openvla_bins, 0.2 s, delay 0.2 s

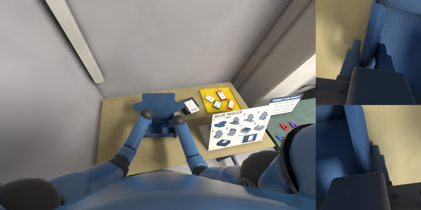R 127 158 954, 0 27 96, 100 -2 1, 13. L -113 150 932, -21 41 89, 98 6 20, 27. Base. Head -6 56. Camera 1759, 0 -56 -83

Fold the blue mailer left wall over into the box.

128 128 128 128 128 128 19 128 128 128 128 128 127 0 128 128 128 128 128
